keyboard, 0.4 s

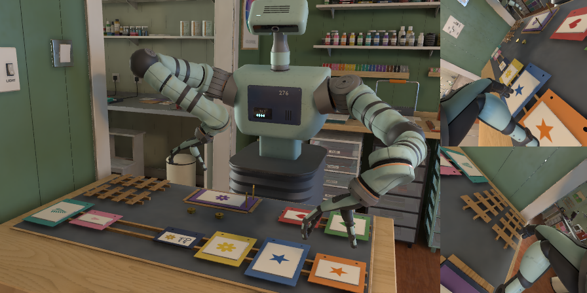R -104 387 1250, -3 100 2, -91 -4 42, 81, tips 12 -25 94, 18 104 95, 4 104 96. L 242 394 768, -6 100 -7, 92 3 -38, 81, tips 13 10 103, 18 -89 104, 3 -90 105. Base. Camera 1267, 0 24 97, 100 -2 0

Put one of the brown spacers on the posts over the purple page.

R> a3 f6 w1 q2
